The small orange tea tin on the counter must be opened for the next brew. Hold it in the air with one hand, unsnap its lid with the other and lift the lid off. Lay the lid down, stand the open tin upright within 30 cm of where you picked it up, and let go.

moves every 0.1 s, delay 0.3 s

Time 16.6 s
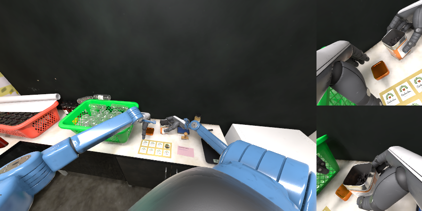C537 R515683417414550490488500599071t522519677i530611678m505611678r482610673l461606655e621648294 L477666394500600500485500401136t522516675i530354678m506351678r482350673l460353646e390602286

R525476502t499491500i500509500m500509500r500511500l501512500
R530471502t499491500i500510500m500510500r500512500l500516499 L500498498
R533465503t500491500i500510500m500511500r500511500l500513498
R532460503t500491500i500510500m500511500r500510500l500510497
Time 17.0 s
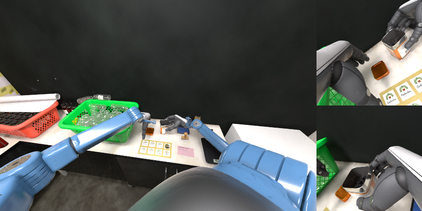C537 R519681417414550490488500599077t522516677i530615678m505615678r482614673l460613655e624647293 L477666393500600500485500401136t522516675i530354678m506351678r482350673l460353646e390602286

R527460503t500490500i500510500m500511500r500510500l500509497e517481504
R521462502t500490500i500510500m500510500r500510500l500509496e514482505
R517466501t500490500i500509500m500510500r500510500l500508497e510486505
R514472500t500490499i500510499m501510500r501510500l500508496e507490505
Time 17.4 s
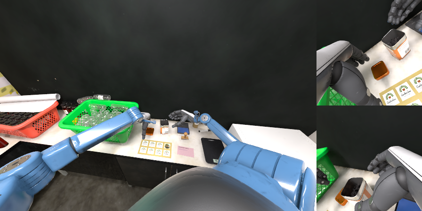C537 R533666419414550490489500599107t522502677i530630678m505631678r482631673l461632653e631640292 L477666393500600500485500401136t522516675i530354678m506351678r482350673l460353646e390602286

R508484500t500491498i500505500m501509500r501509500l500507497
R502492499i500504500m500506500r500507500l500505497
Ri500503499
Rt500499500
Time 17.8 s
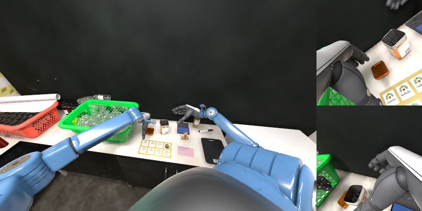C537 R540654420414550490489500599135t521488676i530644678m506645678r482645673l460644648e636633293 L477666393500600500485500401136t522516675i530354678m506351678r482350673l460353646e390602286

hold
R500499499l499504498
hold
hold
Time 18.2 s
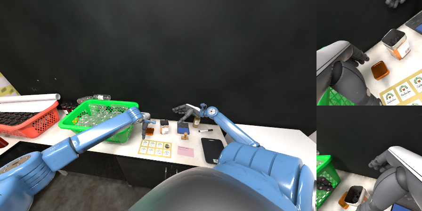C537 R540653420414550490488500599136t521484675i530644679m506649678r482650673l461643648e637633293 L477666393500600500485500401136t522516675i530354678m506351678r482350673l460353646e390602286

hold
hold
hold
hold
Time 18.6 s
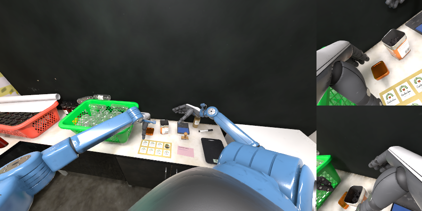C537 R540653420414550489488500599136t521484675i530643679m505649678r482650673l460647646e637633293 L477666393500600500485500401136t522516675i530354678m506351678r482350673l460353646e390602286

hold
hold
hold
hold
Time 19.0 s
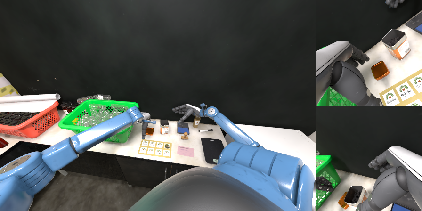C537 R540653420414550490488500599136t521484675i530643679m505649678r482650673l460647646e637633293 L477666393500600500485500401136t522516675i530354678m506351678r482350673l460353646e390602286

hold
hold
hold
hold
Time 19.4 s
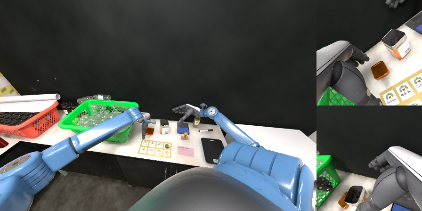C537 R540653420414550490488500599136t521484675i530643679m505649678r482650673l460647646e637633293 L477666393500600500485500401136t522516675i530354678m506351678r482350673l460353646e390602286

done
